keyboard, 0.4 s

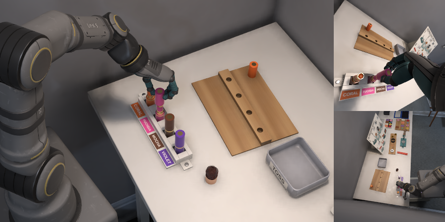R -10 994 798, 0 100 0, 98 0 -19, 16, tips 13 24 104, 20 52 105, 6 53 105. Base. Camera 1107, 1 80 60, 100 -1 0

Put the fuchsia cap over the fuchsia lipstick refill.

> f13 x15
